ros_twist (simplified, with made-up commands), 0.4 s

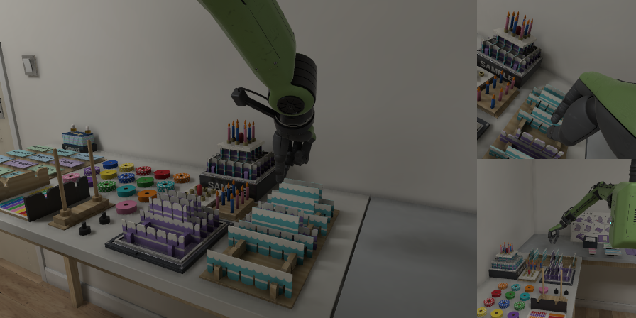R 435 -570 149, 8 17 -98, 100 -5 8, 0, tips 15 36 124, 16 58 126, 7 43 74, -10 40 66. Base. Camera -161 -729 367, 88 37 -29, 39 -92 0

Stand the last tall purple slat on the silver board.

twist: {linear: {x: 0.000, y: -0.002, z: -0.023}, angular: {x: 0.00, y: 0.00, z: 0.01}}
gripper: {position: 0.000}
thumb: {thumb_x: 0.000, thumb_y: 0.000, thumb_z: 0.000}
index: {index_x: 0.000, index_y: 0.000, index_z: 0.000}
middle: {middle_x: 0.000, middle_y: 0.000, middle_z: 0.000}
ring: {ring_x: 0.000, ring_y: 0.000, ring_z: 0.000}
cmd_vel: {linear: {x: 0.000, y: 0.000}, angular: {z: 0.000}}
